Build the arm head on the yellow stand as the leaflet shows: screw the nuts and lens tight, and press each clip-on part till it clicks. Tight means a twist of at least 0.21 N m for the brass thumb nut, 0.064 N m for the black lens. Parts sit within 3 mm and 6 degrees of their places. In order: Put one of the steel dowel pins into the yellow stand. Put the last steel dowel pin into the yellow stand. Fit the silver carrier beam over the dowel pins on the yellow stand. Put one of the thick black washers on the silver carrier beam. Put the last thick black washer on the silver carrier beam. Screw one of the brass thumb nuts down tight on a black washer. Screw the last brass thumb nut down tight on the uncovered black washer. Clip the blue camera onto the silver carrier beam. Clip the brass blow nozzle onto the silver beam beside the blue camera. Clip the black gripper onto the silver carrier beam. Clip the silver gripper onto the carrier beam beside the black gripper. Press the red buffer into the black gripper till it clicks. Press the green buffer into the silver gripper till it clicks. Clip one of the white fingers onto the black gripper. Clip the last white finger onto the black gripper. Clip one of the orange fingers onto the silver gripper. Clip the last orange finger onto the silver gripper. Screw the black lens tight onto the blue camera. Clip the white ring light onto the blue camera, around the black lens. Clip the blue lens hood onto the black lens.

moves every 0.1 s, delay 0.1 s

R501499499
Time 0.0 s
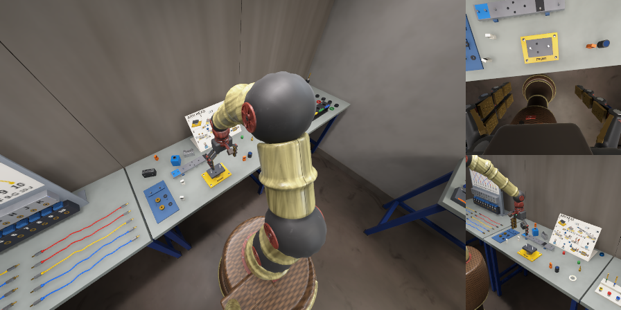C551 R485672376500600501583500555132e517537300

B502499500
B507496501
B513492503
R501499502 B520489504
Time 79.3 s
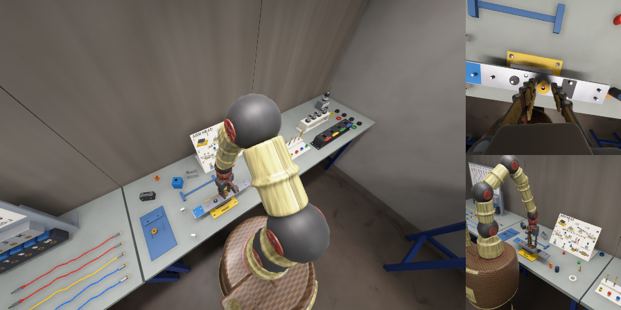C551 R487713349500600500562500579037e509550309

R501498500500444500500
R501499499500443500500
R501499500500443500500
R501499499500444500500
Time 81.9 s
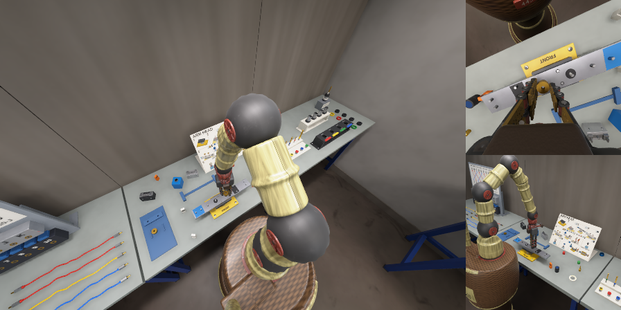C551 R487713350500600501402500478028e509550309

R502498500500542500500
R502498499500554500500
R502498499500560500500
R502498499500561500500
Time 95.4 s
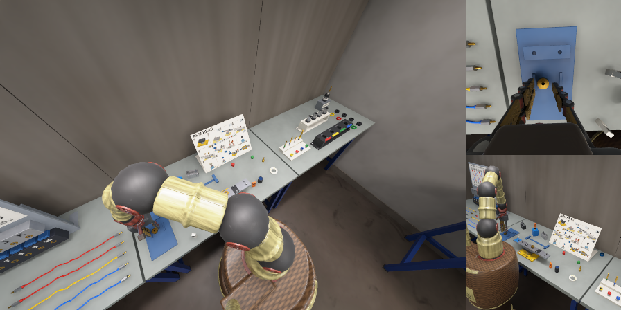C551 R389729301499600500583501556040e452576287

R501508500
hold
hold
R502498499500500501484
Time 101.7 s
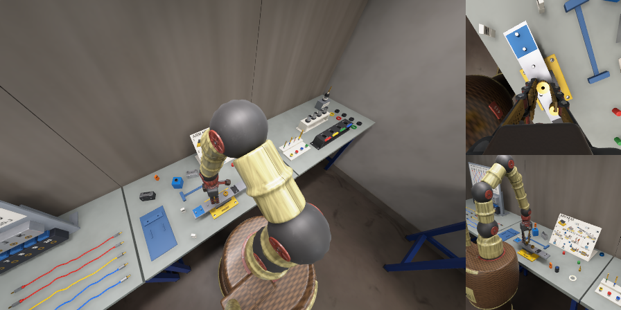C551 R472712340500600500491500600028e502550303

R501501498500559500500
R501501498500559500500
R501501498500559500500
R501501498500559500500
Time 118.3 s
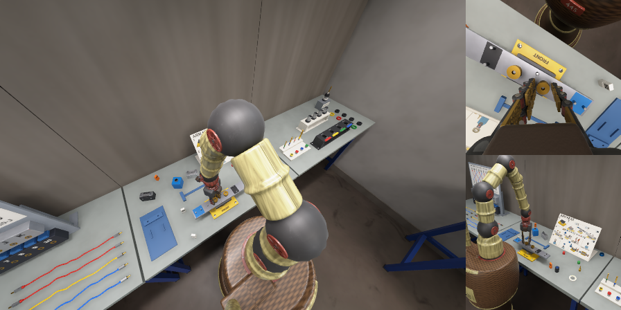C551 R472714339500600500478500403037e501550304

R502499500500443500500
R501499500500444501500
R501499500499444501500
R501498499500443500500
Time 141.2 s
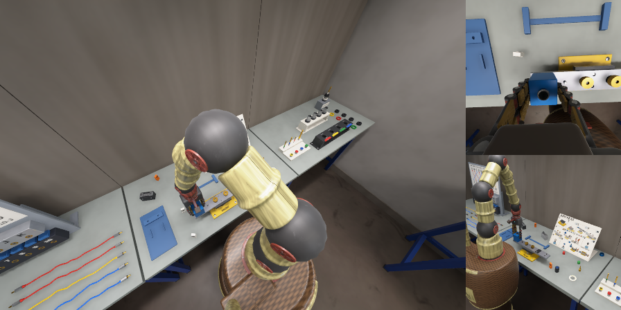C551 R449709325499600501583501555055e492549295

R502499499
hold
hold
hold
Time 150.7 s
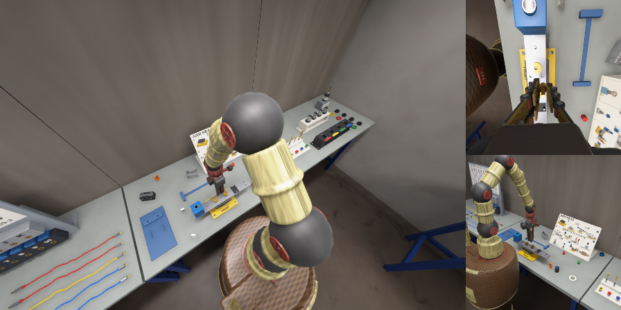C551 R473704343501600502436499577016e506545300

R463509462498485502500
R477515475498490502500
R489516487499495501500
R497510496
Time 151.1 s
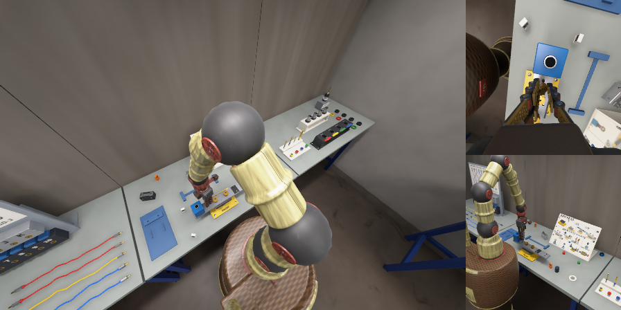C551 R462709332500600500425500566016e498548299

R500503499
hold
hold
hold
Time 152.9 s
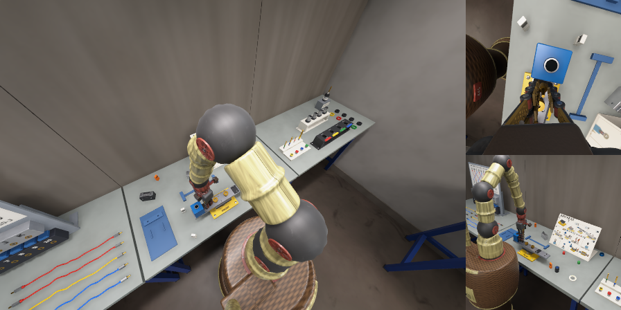C551 R461713332499600500425499566016e496550301

R501504499
R501505499
R502506499
R502507499
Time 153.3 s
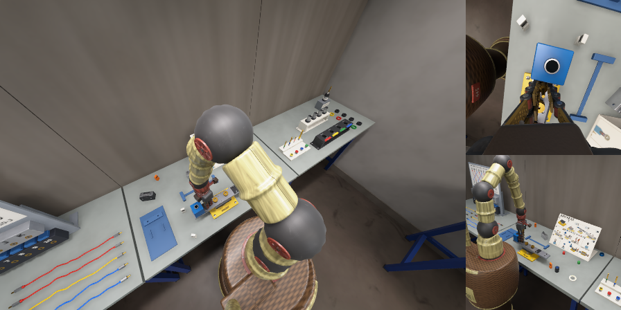C551 R461714332499600501425499566016e495551301

R502508499
R502507499
R501498500
hold
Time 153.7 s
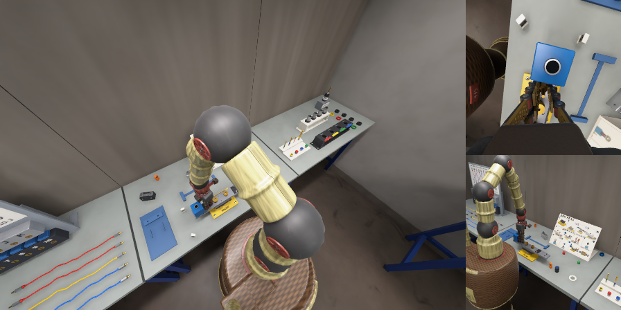C551 R461715333499600501425498566016e494552302

hold
hold
hold
hold
R501499499500500500511
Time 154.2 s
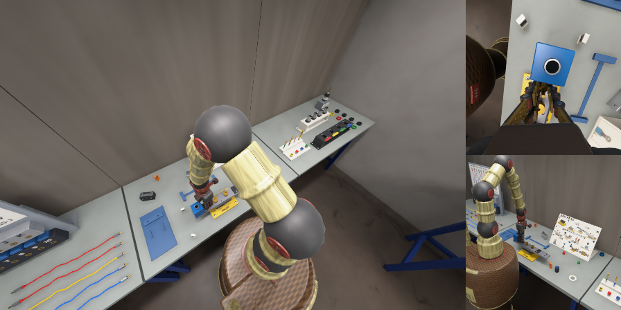C551 R461715332499600500425499566016e495552302

hold
hold
hold
hold
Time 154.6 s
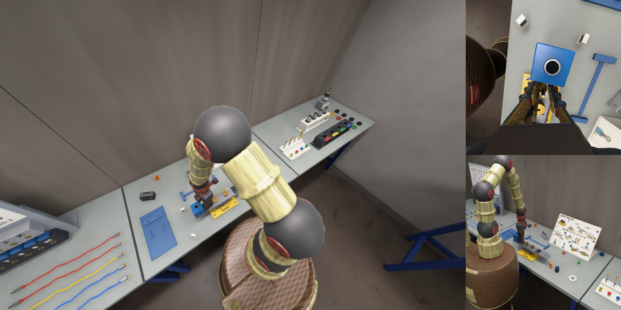C551 R461715332499600500425499566022e495552302

R502498500
hold
hold
hold
hold
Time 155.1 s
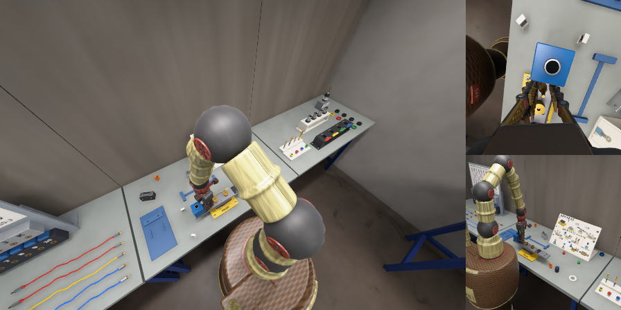C551 R461715332499600500425499566027e495552302

hold
hold
R502498499
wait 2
R502497500
R502489500
R501479500
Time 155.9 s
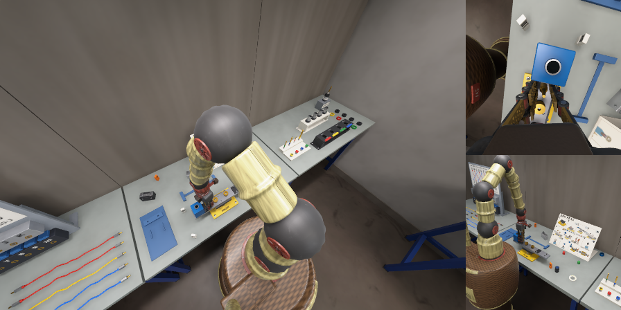C551 R462715332499600500425499566027e496551301

R500467500
R498459500500500500528
R489455502500501500500
R478458505500503500500
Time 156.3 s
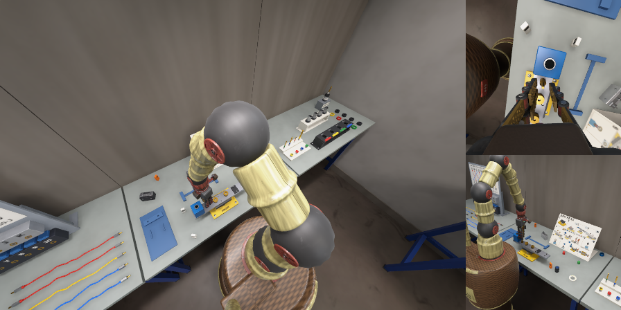C551 R461701332499600501425498566027e504543292

R461470509499506500500
R448486511499509499500
R440502513499511499500
R437511514500512500500
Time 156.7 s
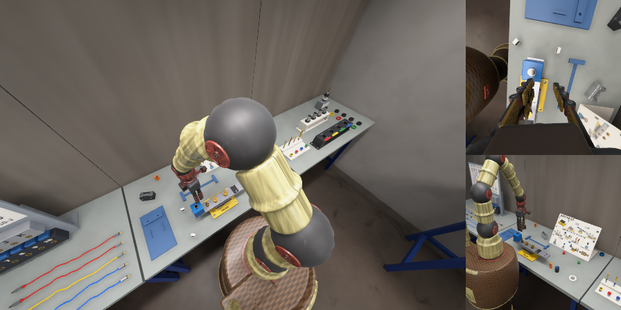C551 R442691336500600501432499573053e495544295

R438516513500514501500
R438517512500515502500
R439518512500515502500
R438519513501515502500
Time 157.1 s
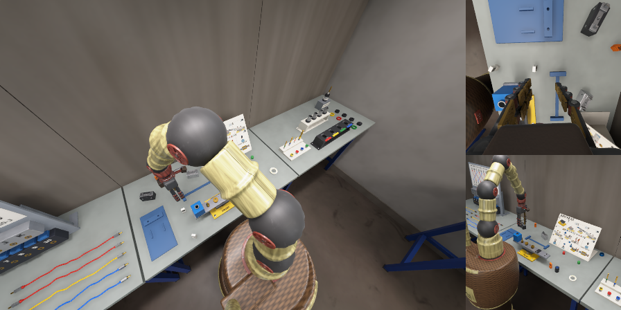C551 R416698341500600500448500585055e477556302

R437519513501515501500
R437519513500515501500
R437519513500514502500
R438520513501513502500
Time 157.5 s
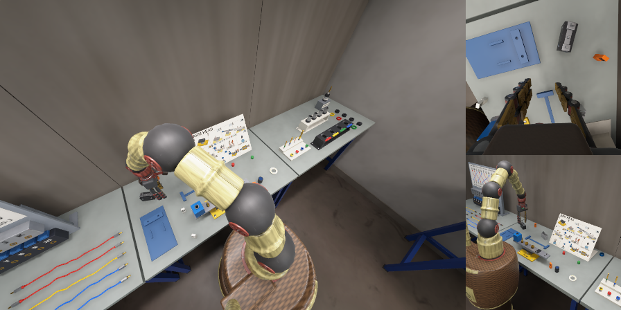C551 R393705346501600500465500594055e463568307

R442519512501511502500
R449518511501508502500
R463515508501505502500
R478512504501503502500
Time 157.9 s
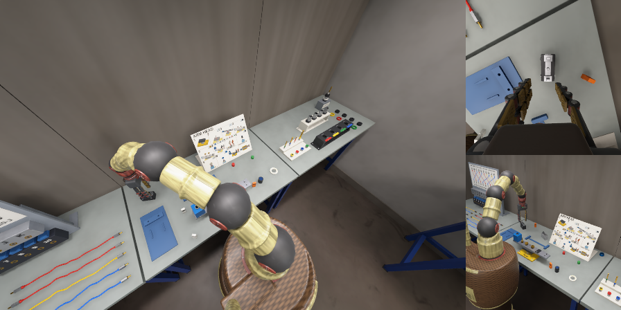C551 R367715351501600500482500598055e446591311

R491505502
hold
hold
hold
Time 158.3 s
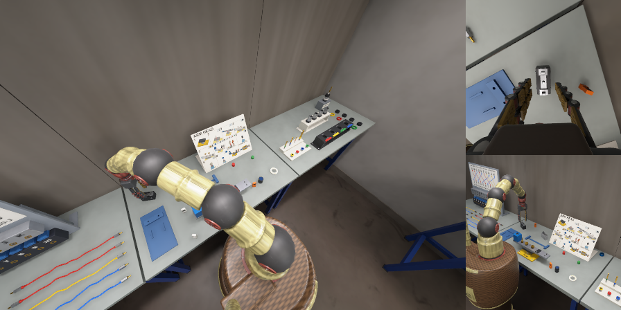C551 R363717352500600501483499599055e444593311

R501509500
R501518500
R502527499
R502528500
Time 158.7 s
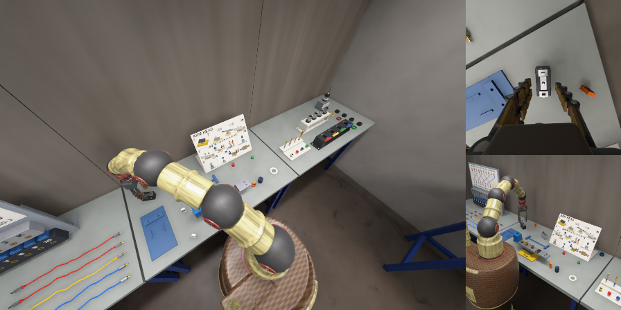C551 R362721352500600501483499599055e443596312

R503524499
R502514500
R501505500500500501500
hold
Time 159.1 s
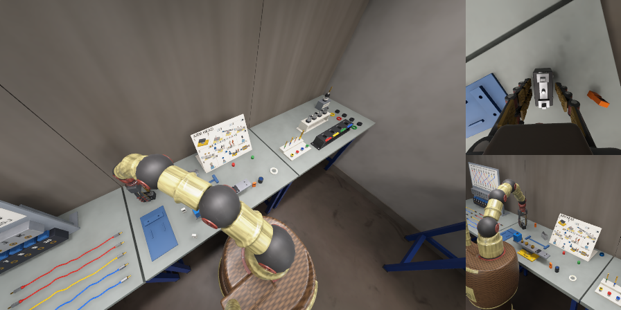C551 R363732352499600501483499599055e441603313

hold
R502498499500500500471
hold
hold
R501498500
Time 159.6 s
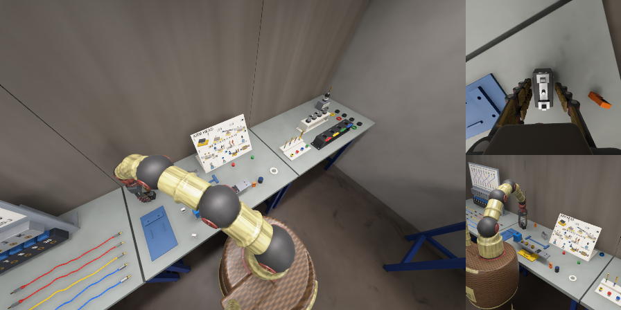C551 R363732352499600500483499599053e441603313

hold
hold
hold
hold
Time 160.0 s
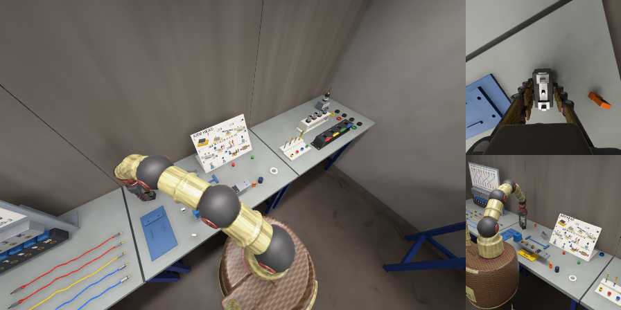C551 R362732352499600500483500599040e441603313

hold
hold
R508490500500501500500
R518482500500502500500
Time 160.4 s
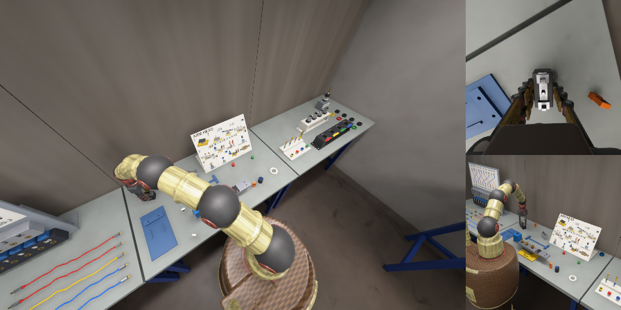C551 R362732352499600500483499599039e441603313

R535474501500505501500
R552472501500508500500
R563474501500511500500
R566477502500514499500
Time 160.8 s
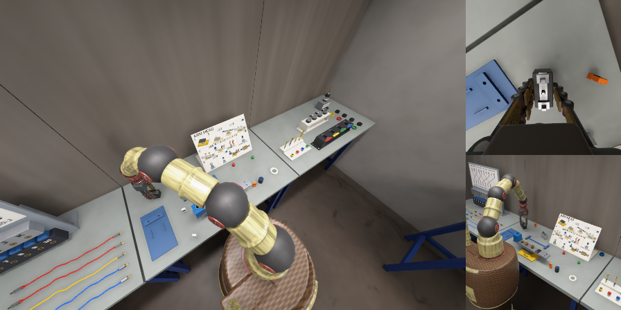C551 R379724353498600501492499600039e454584312

R567481502499516499500
R567482503499517498500
R568482502499518498500
R569482502500518499500
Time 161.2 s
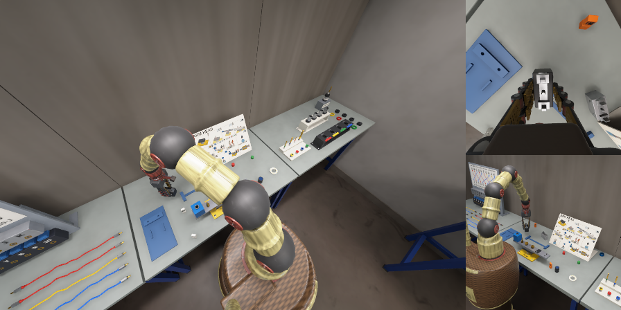C551 R403717354498600501512499599039e465572313

R569482502500519499500
R569481502500520499500
R568481502499520499500
R568482502499519499500
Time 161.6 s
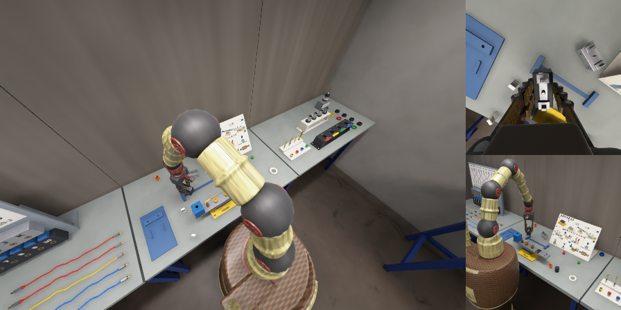C551 R435710355498600501542500591039e486557310

R568482502500519498500
R568481503500519498500
R569482502500518499500
R569483502500517499500
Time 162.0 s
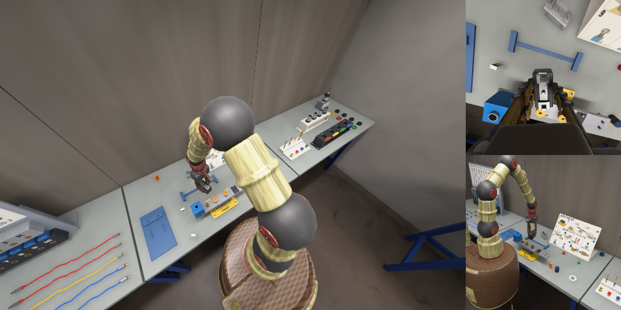C551 R463703356498600501565500576039e503548306

R569485502500515499500
R567490503500513498500
R559501503500511498500
R547512503500508498500
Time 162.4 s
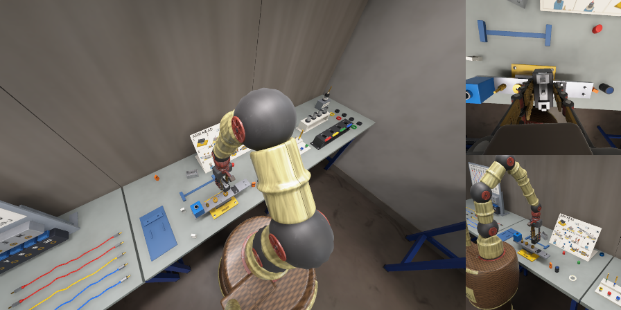C551 R490699357498600501580501560039e516544303

R528518502
R512518501500501499500
R503510500
R501502499
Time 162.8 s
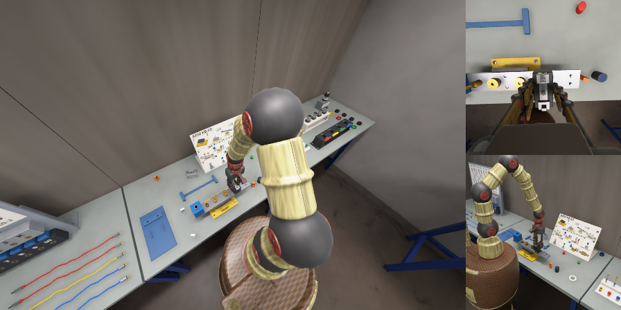C551 R501707358500600501583500556039e517547308

hold
hold
hold
R500499500
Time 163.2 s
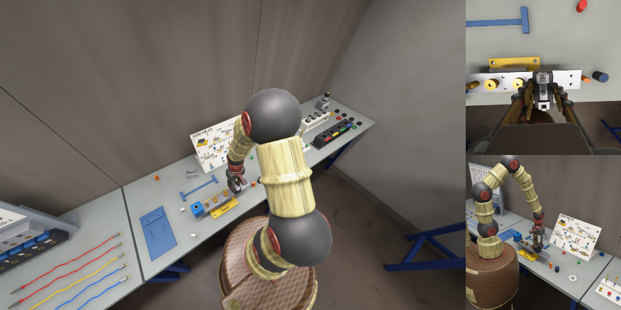C551 R501707358500600501583500556039e517547309

R500501500500501500500
R500503500
R501503499
R501502499
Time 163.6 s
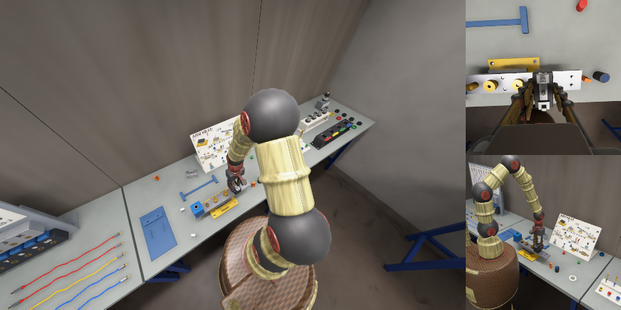C551 R501709358500600501583500555039e517549310

R501502499
R501503499
R501503499
R501502499
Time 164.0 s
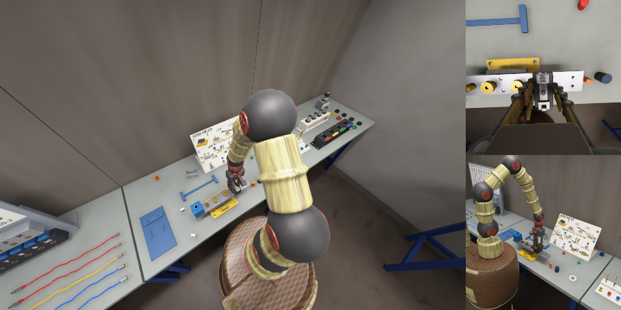C551 R501711358500600501583500555039e516549311

R501502499
R501504499
R501506498
R501508498
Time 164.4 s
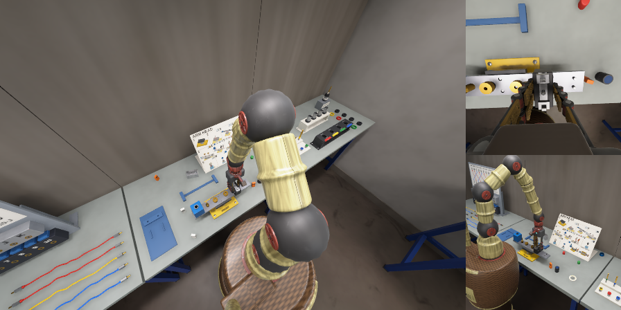C551 R501712359500600501583500555039e516550313

R501510498
hold
R501498500
hold
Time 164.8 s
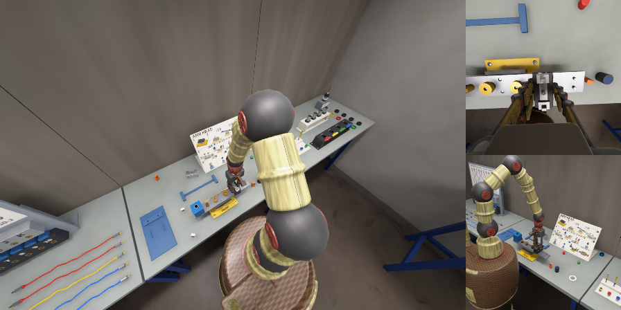C551 R500712359500600501583499555040e515550314

hold
hold
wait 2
R501497499
hold
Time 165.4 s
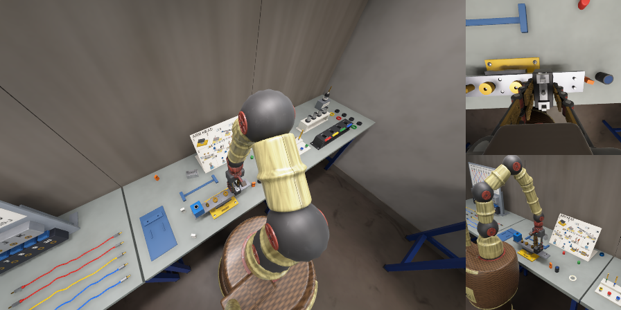C551 R501712358500600501583499555039e516550312

hold
hold
R501499499500500500511
hold
hold
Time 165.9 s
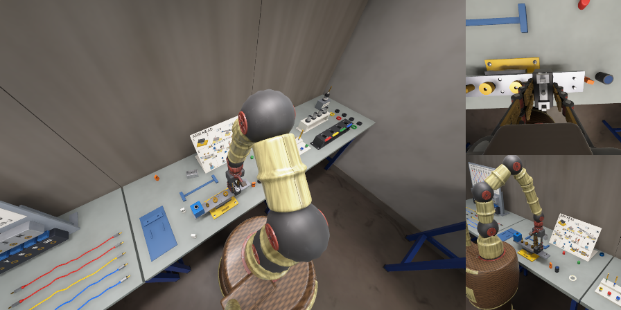C551 R501712358500600501583499555039e516550312

hold
hold
hold
hold
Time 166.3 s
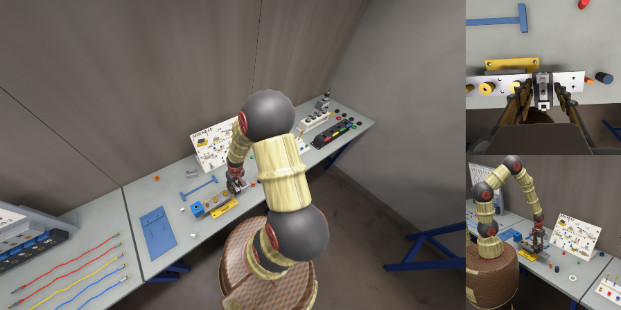C551 R501712358500600501583499555051e516550312

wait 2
R501488499
R500477500500499500500
R497465502
R491461504500497500504
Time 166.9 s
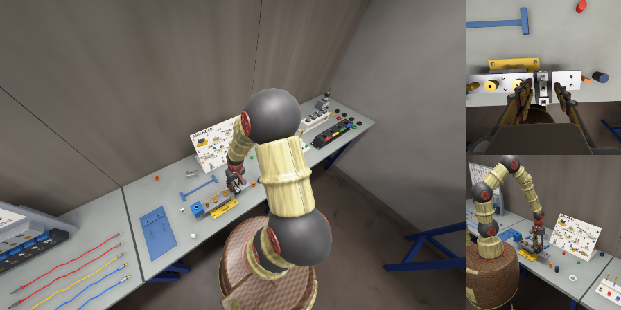C551 R500706358500600501583499556051e517548308

R479464511500493500500
R466473517499488500500
R452489524499481500500
R443504529500474500500
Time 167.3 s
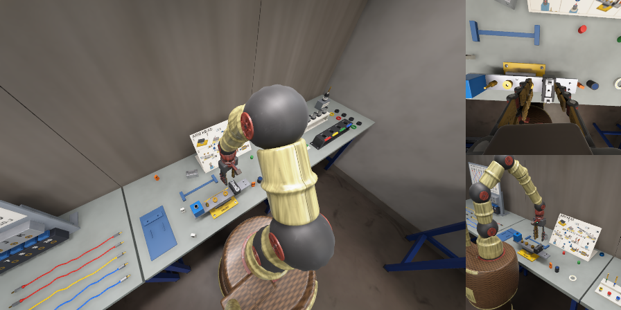C551 R486693366500600501572499569055e513544305

R440516530500469500500
R441520529500467501500
R442522528500466501500
R442522528500465502500
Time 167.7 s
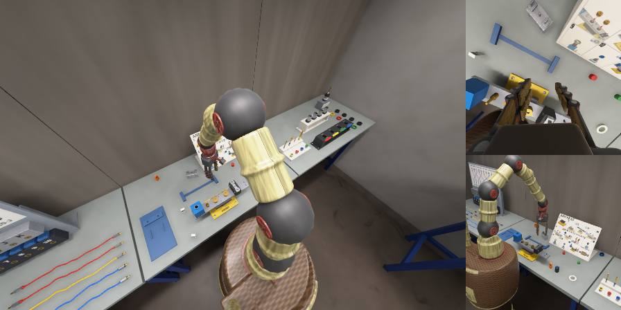C551 R462701377501600500533499594055e499554318

R441523528500466502500
R442523529501469502500
R445523527501474501500
R451523524501479501500
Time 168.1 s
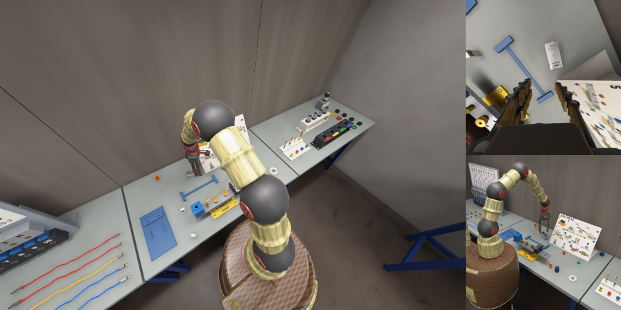C551 R438711389501600500489500599055e483569329

R464519518501487502500
R480514511501493502500
R492506504
hold
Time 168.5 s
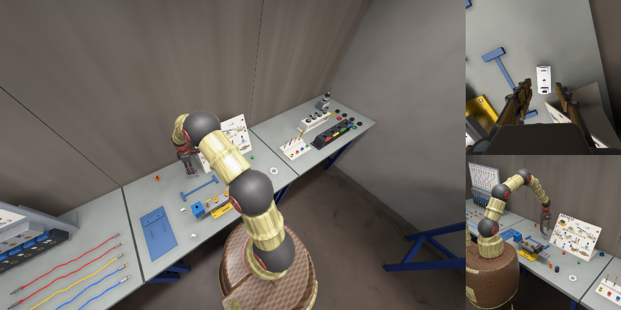C551 R427718394500600500476500597055e477578333

hold
R501499500
R501501501
R501508501500499500500
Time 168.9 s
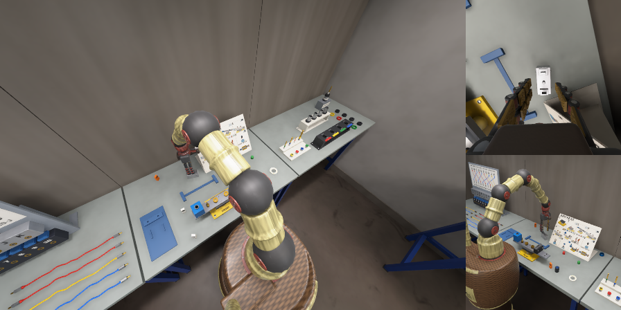C551 R426718394499600501476499597055e476578334

R502517500
R502525499
R501528500
R501524500
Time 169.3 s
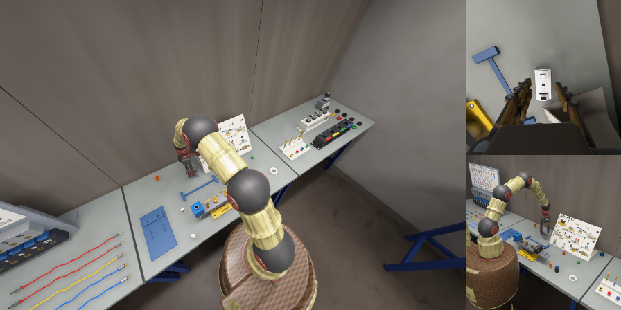C551 R426726394500600500476500597055e475582336

R501515499
R501506499
hold
hold
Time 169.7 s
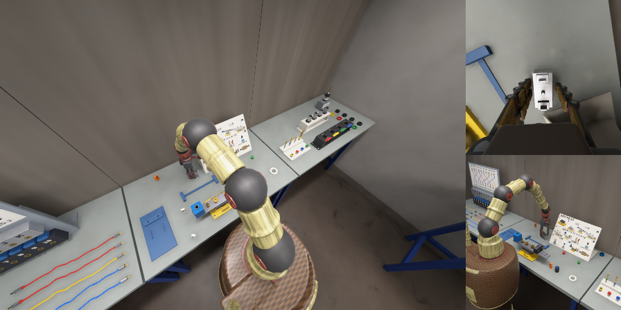C551 R426733394500600500476500597055e473587338

R502498500500500500471
hold
R501498500
hold
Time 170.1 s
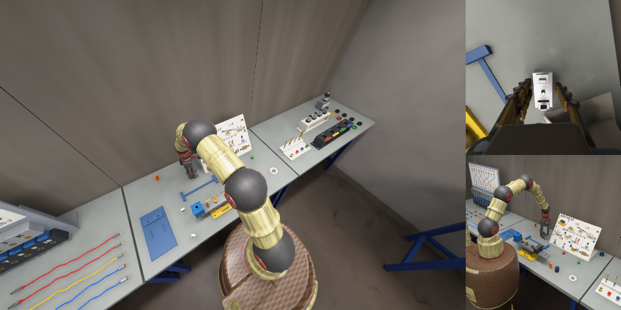C551 R426733394500600500476500597054e473587338

hold
hold
hold
hold
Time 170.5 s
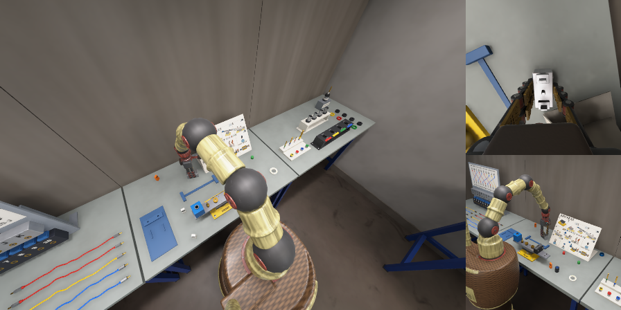C551 R426733394500600500476500597040e473587338

hold
hold
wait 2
R502489499
R504478499500501501500
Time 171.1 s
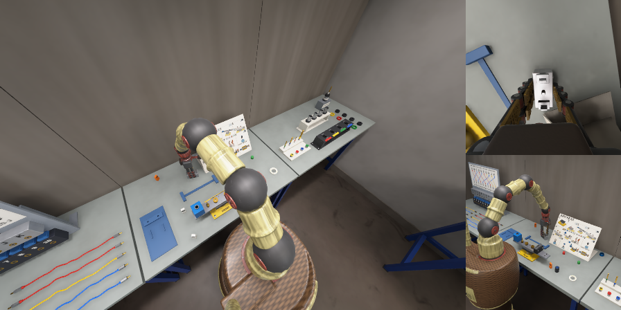C551 R426732394500600500476500597039e473587337

R511461498500502501500
R522451493500505500500
R535450490500509500500
R546456486500513499500
